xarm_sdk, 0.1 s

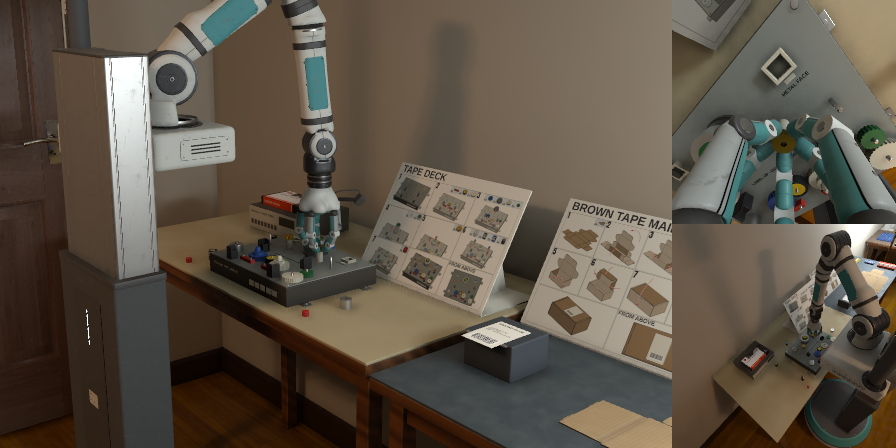R 391 -117 891, 0 0 -100, -99 15 0, 20, tips 0 -17 147, 17 -5 146, 10 14 146, -11 15 146, -18 -4 147. Base. Camera -816 -1682 1484, 60 75 -26, 78 -63 0
arm.set_servo_cartesian([390.9, -116.6, 891.3, 179.9, -0.1, -98.4])
arm.set_gripper_position(105)
arm.move_thumb(0.0, -17.5, 146.9)
arm.move_index(16.7, -4.7, 146.2)
arm.move_middle(10.1, 14.3, 146.3)
arm.move_ring(-10.5, 14.9, 146.4)
arm.move_little(-17.7, -4.4, 146.7)
base.move(0.0, 0.0, 0.0)

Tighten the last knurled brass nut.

arm.set_servo_cartesian([391.0, -116.1, 891.6, 179.9, 0.0, -97.9])
arm.set_gripper_position(23)
arm.move_thumb(0.0, -7.0, 140.8)
arm.move_index(2.8, -1.0, 138.6)
arm.move_middle(2.1, 4.4, 139.4)
arm.move_ring(-5.5, 3.9, 140.4)
arm.move_little(-4.5, 0.8, 139.4)
